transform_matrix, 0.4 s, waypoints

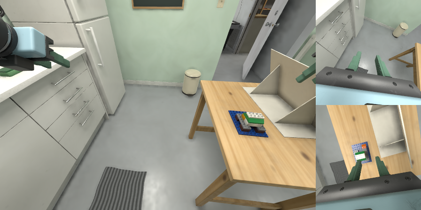R 632 -477 275, 30 -1 -95, -5 -100 0, 42. L 526 326 342, 73 11 -67, 16 -99 1, 42. Base. Camera 227 8 478, 74 7 -67, 9 -100 0
right matrix: 0.953 -0.046 0.300 0.632 -0.044 -0.999 -0.013 -0.477 0.301 -0.001 -0.954 0.275; gripper: 0.042
left matrix: 0.662 0.156 0.733 0.526 0.116 -0.988 0.106 0.326 0.741 0.014 -0.672 0.342; gripper: 0.042
base: 0.000 0.000 0.000

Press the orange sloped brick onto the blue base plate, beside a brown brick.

right matrix: 0.954 -0.044 0.296 0.631 -0.044 -0.999 -0.010 -0.546 0.296 -0.004 -0.955 0.216
left matrix: 0.662 0.157 0.733 0.526 0.116 -0.988 0.107 0.326 0.740 0.014 -0.672 0.342
